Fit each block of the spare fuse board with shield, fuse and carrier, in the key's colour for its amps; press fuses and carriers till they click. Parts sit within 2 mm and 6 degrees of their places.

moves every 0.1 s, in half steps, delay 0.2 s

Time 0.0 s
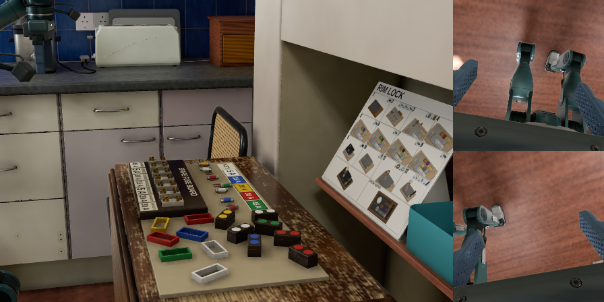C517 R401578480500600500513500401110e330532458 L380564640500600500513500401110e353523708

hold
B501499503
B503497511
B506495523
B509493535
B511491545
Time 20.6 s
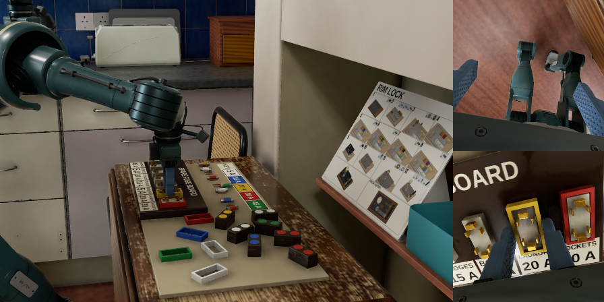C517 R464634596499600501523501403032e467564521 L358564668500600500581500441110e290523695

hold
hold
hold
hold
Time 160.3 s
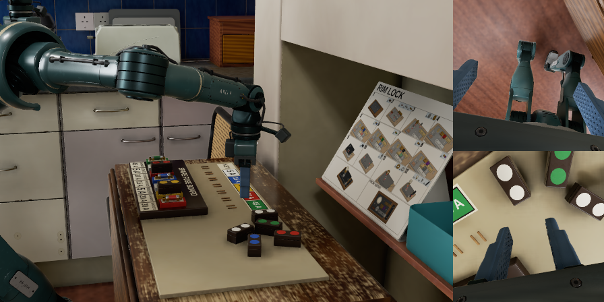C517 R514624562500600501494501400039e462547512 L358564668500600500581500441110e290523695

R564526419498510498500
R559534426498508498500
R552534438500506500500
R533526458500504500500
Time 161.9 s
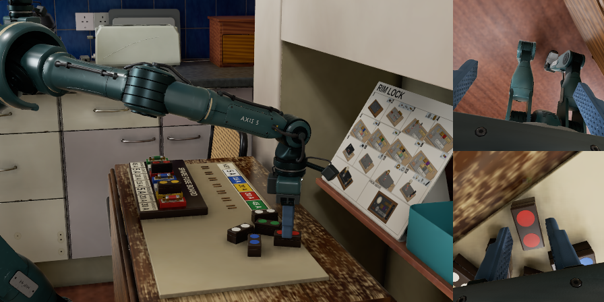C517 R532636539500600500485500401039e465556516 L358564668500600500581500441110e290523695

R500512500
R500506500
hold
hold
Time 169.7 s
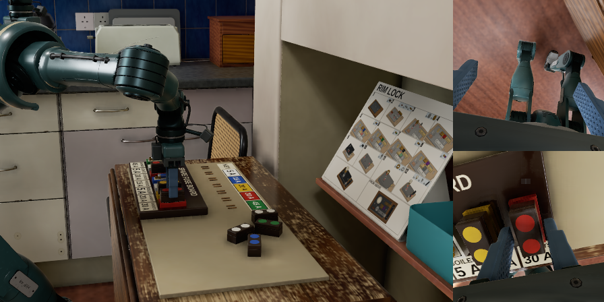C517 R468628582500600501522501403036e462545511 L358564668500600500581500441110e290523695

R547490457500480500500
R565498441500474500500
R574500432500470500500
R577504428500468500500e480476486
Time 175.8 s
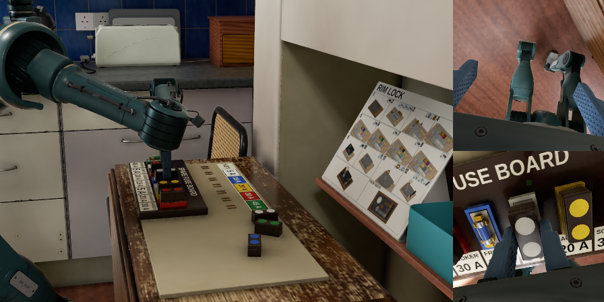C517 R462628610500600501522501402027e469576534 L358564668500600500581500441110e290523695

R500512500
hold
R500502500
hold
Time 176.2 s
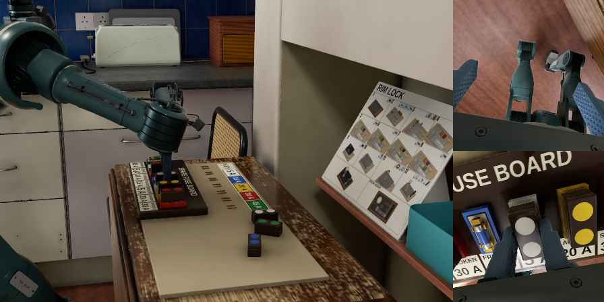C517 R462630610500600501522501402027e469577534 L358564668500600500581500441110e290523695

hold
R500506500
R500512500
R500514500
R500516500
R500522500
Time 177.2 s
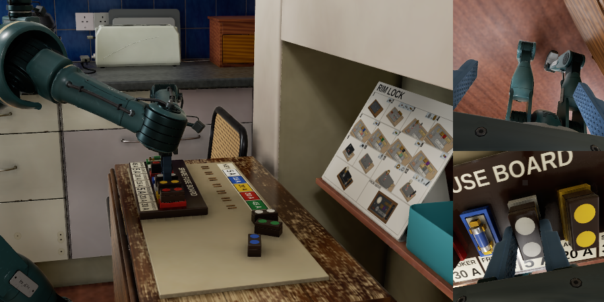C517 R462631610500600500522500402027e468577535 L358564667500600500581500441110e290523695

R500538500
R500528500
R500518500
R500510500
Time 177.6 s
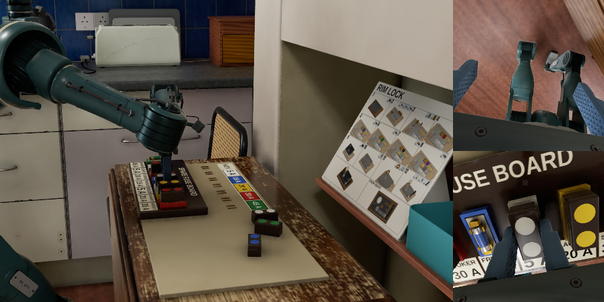C517 R462631610500600500522500402027e468578535 L358564667500600500581500441110e290523695

R500502500
R500498500
R500496500
hold
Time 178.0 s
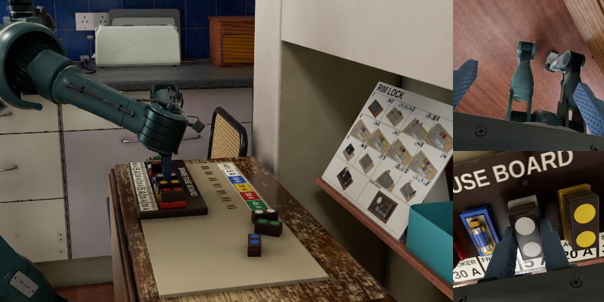C517 R462631610500600501522501402027e469577534 L358564668500600500581500441110e290523695

hold
hold
R500486500
R500470502
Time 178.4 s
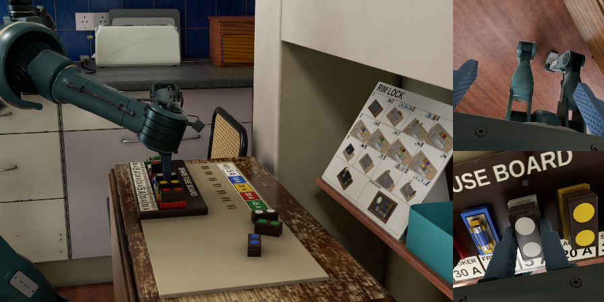C517 R462630610500600501522501402027e469577534 L358564668500600500581500441110e290523695

R499454510
R493446521
R488456549
R483476577e507524591
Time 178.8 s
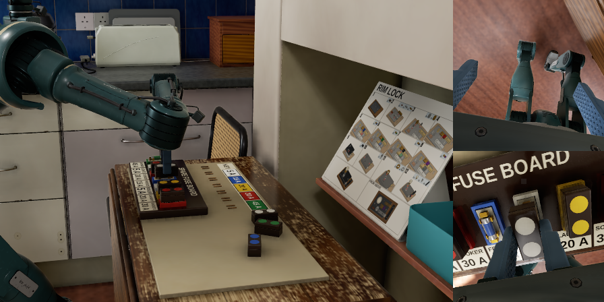C517 R461621612500600501522501402027e470576537 L358564668500600500581500441110e290523695

R478492598e507514610
R475498608e505500613
R473500610e499492611
R476502604
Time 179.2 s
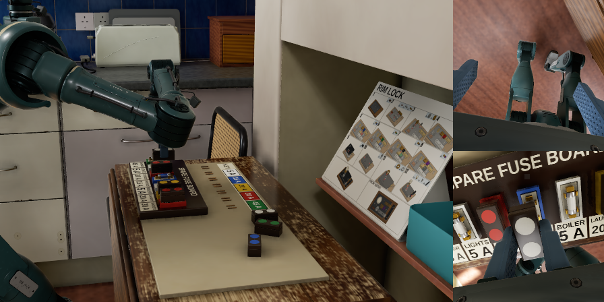C517 R457618631500600500522500402027e471579559 L358564668500600500581500441110e290523695

R482510586
R487520563
R492530533
R496534514
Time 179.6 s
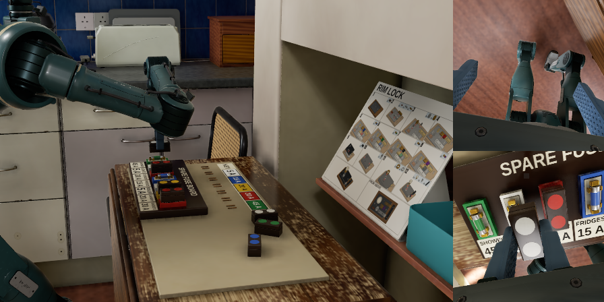C517 R453620649500600500522500403027e468580577 L358564668500600500581500441110e290523695

R500528502
R500518500
hold
hold
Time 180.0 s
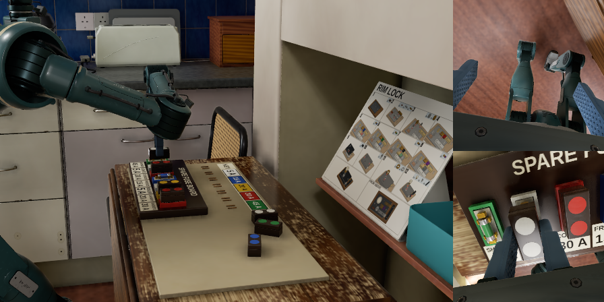C517 R452625651500600501522501402027e467582578 L358564668500600500581500441110e290523695

hold
R500506500500502500500
R500512500
R500512500
R500510500
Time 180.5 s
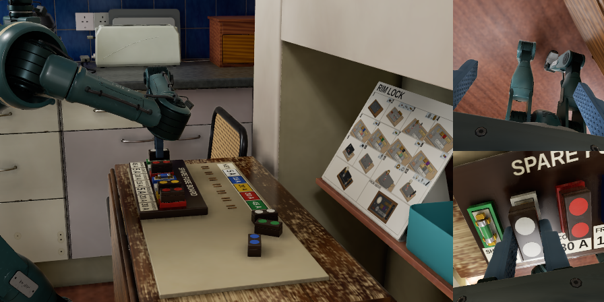C517 R452627651500600501521501402027e467583577 L358564668500600500581500441110e290523695

R500510500
R500512500
hold
hold
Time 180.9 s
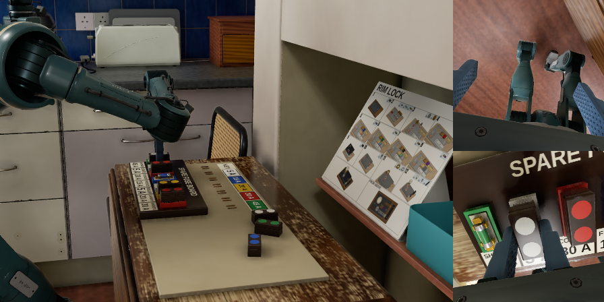C517 R452629651500600501521501402027e466583577 L358564668500600500581500441110e290523695

hold
R500506500
R500512500
R500520500
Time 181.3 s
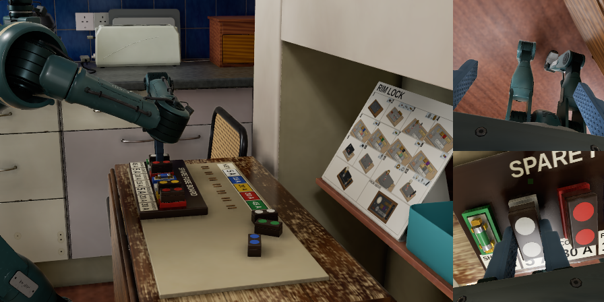C517 R452630651500600501521501402027e466584577 L358564668500600500581500441110e290523695

R500528500
R500540500
R500548498
R500550498
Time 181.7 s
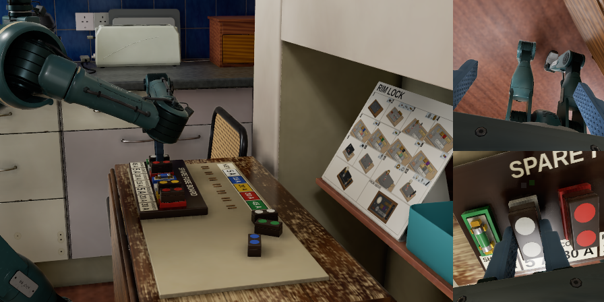C517 R452630651500600501521501402027e466584577 L358564667500600500581500441110e290523695

R500546498
R500536498
R500522498
R500512500
R500502500
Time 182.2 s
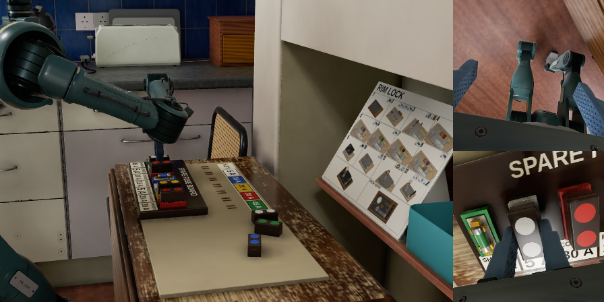C517 R452630651500600500521500402027e466584577 L358564667500600500581500441110e290523695

R500498500
R500496500
hold
hold
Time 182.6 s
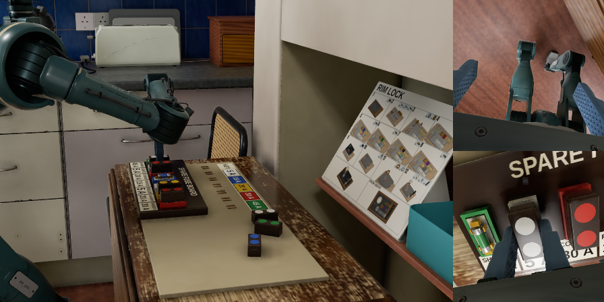C517 R452630651500600500521500402027e466584577 L358564668500600500581500441110e290523695

R500498500
R500500500502500500510
hold
hold
hold
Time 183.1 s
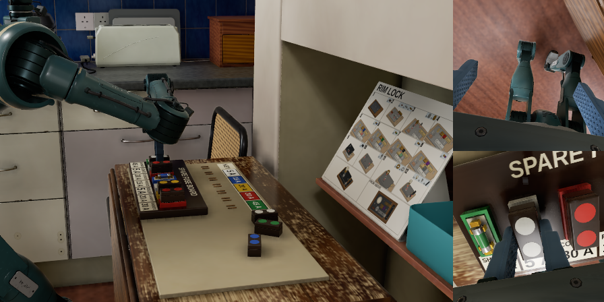C517 R452630651500600500521500402032e466584577 L358564668500600500581500441110e290523695

hold
hold
R500490500
R500478498
R502468496
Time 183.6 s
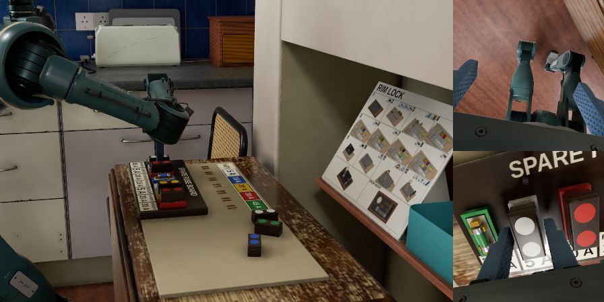C517 R452630651500600501521501402037e466584577 L358564668500600500581500441110e290523695

R509466489500500500503e511480493
R524476471e517480472
R542488453
R556498436
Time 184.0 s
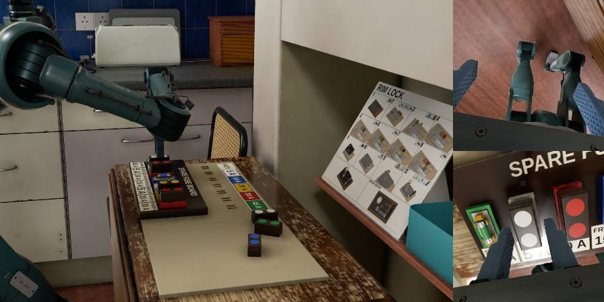C517 R454624649500600501521501402040e469581574 L358564668500600500581500441110e290523695

R563500427
R566502421498498500500
R568500421
R566500421
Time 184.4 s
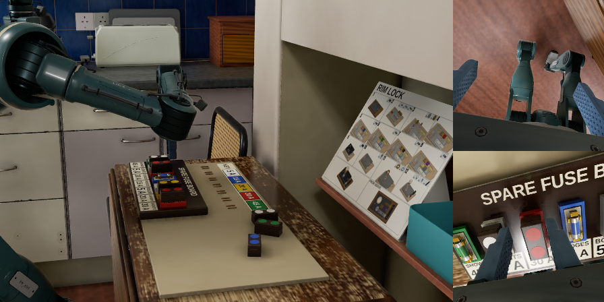C517 R466623635500600501522501402040e472577558 L358564668500600500581500441110e290523695

R568500421
R566500421
R568500421500498500500
R568500421
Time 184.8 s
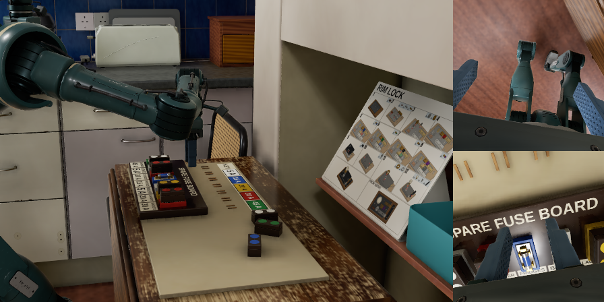C517 R480623618500600501522500403040e472572541 L358564668500600500581500441110e290523695

R568500421
R565500423
R568500421
R568502421500498500500
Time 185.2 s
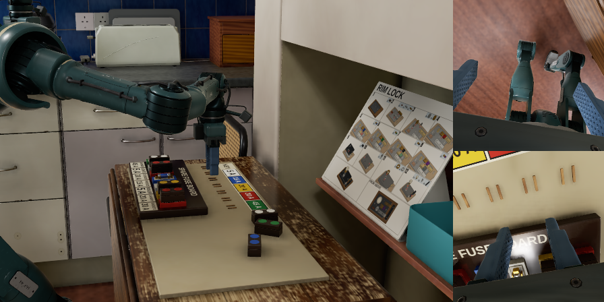C517 R494623601500600500523500403040e470565528 L358564668500600500581500441110e290523695

R568508421
R568518421
R565528423
R559534428
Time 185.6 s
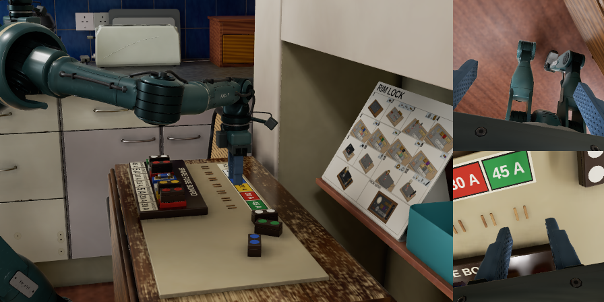C517 R509624585500600501524501403040e468559521 L358564668500600500581500441110e290523695

R551532442
R535524462
R518516480
R507508493
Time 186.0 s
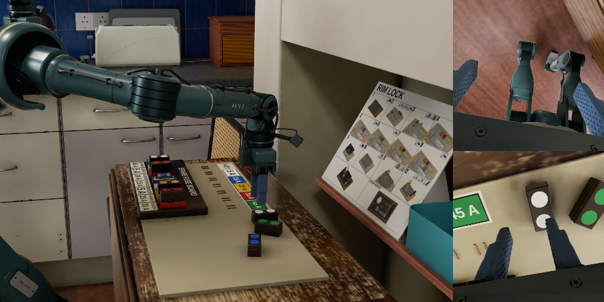C517 R521631570500600500524500403040e467559520 L358564668500600500581500441110e290523695

hold
hold
R498510500
R498522500500498500500
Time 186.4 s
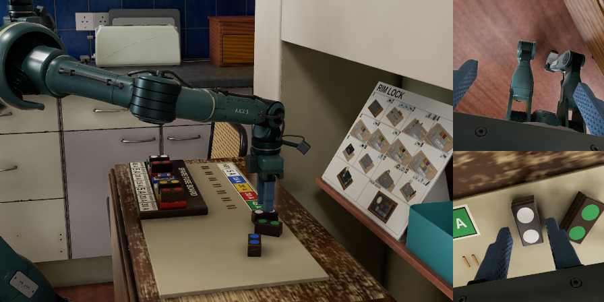C517 R522633569500600500524500403040e467560520 L358564668500600500581500441110e290523695

R500528500
R502526500
R500518500
R498512500
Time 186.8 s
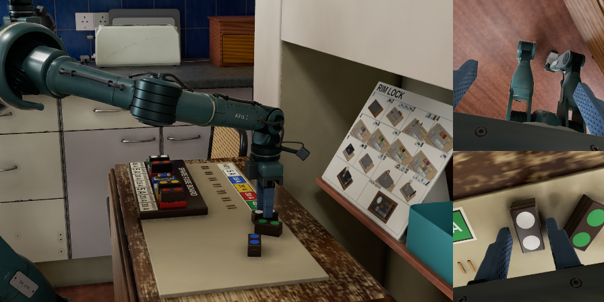C517 R522638569500600500525500403040e467562521 L358564668500600500581500441110e290523695

R500506500
hold
hold
R500498500500500500461
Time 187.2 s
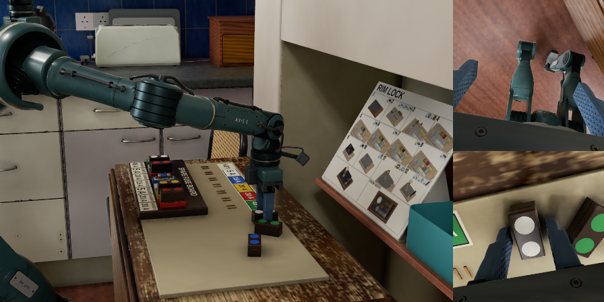C517 R522639569500600500525500403040e467562521 L358564668500600500581500441110e290523695

hold
hold
hold
hold
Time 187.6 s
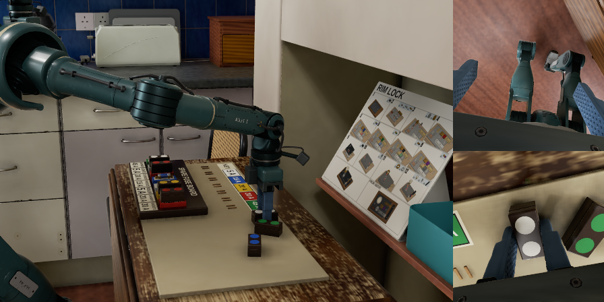C517 R522639569500600500525500403027e467562521 L358564668500600500581500441110e290523695

hold
R500490500
R498478500
R493460505
R484444512
R465434522
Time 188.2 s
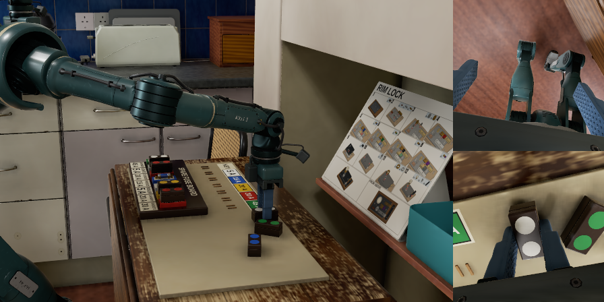C517 R522636569500600500525500403026e467560520 L358564668500600500581500441110e290523695

R445434536
R430444544500502500500
R424458551
R421478553
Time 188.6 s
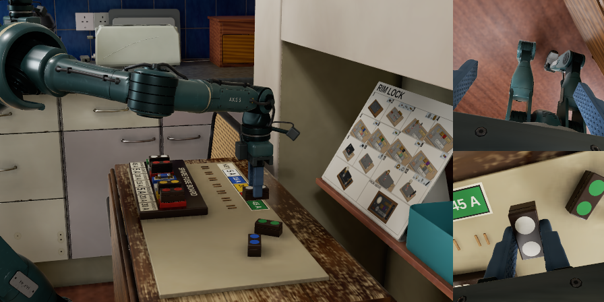C517 R513622575501600500525500403026e466555517 L358564668500600500581500441110e290523695

R419490555
R419498555500502502500
R419500553e512512519
R419502553e511516523
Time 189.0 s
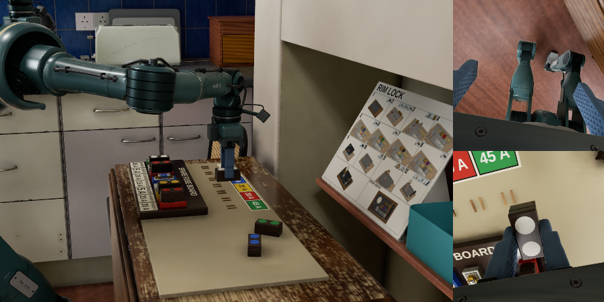C517 R496618586501600500524500403026e466556518 L358564668500600500581500441110e290523695

R421500555
R419502553
R421502553
R426504550502502500500
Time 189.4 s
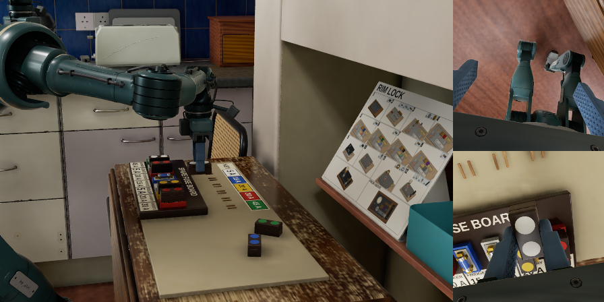C517 R479618598500600500523500403026e469561524 L358564668500600500581500441110e290523695

R434508545
R452516533
R472524519
R487528509
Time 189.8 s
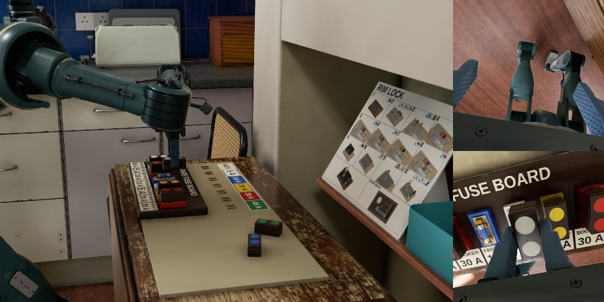C517 R464619608500600501522501403026e471568533 L358564668500600500581500441110e290523695

R496528502
R500522500
R500514500
R500506500
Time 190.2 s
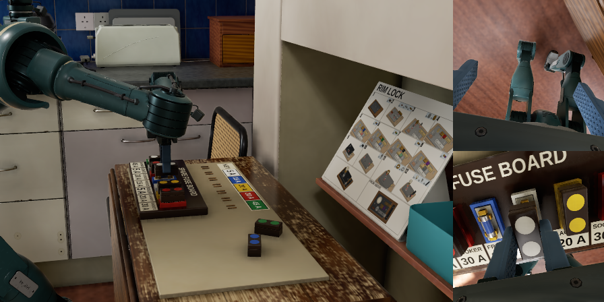C517 R461625610500600501522501403026e471570534 L358564668500600500581500441110e290523695

hold
hold
R500504500
R500510500498500500500
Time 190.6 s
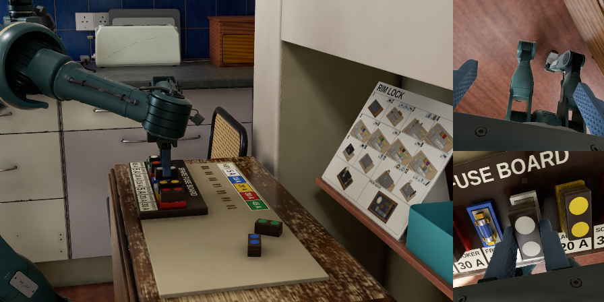C517 R461626610500600501522501403026e471571534 L358564668500600500581500441110e290523695

R500512500
R502510500
R502510500
R500512500
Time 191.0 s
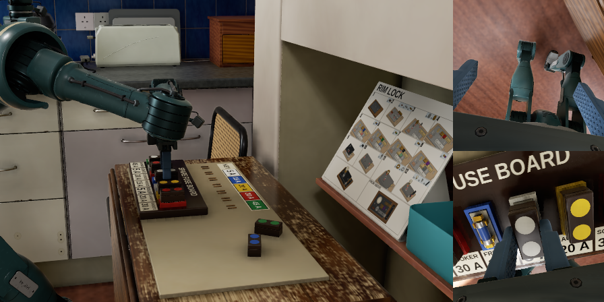C517 R461628610500600500522500403026e471571535 L358564668500600500581500441110e290523695

hold
hold
R500500500
hold
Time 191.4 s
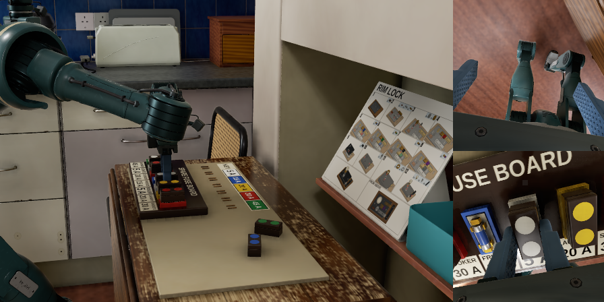C517 R461630610500600500522500403026e471572535 L358564668500600500581500441110e290523695

hold
R500506500
R500512500
R500514500
R500518500
R500524500
R500530500
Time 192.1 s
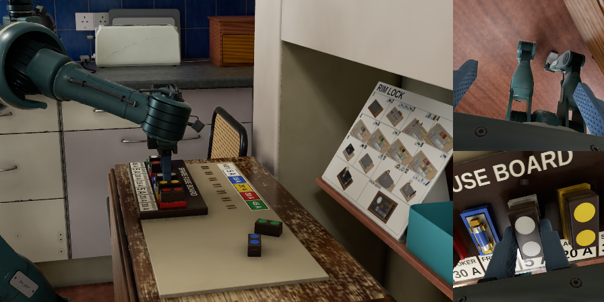C517 R461630610500600500522500403026e470572535 L358564667500600500581500441110e290523695

R500536498
R500540498
hold
hold
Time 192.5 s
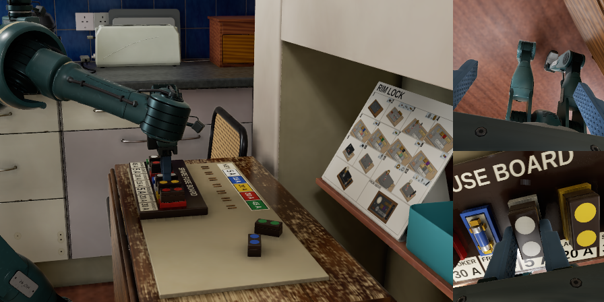C517 R461631610500600501522501403026e470572535 L357564667500600500581500441110e290523695

R500530498
R500518498
R500510498
R500502500
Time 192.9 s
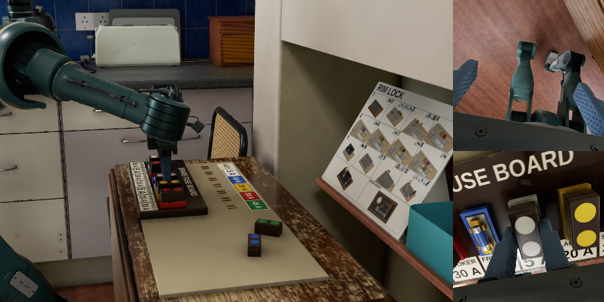C517 R461631610500600501522501403026e470572535 L358564667500600500581500441110e290523695

R500498500
R500496500
hold
hold
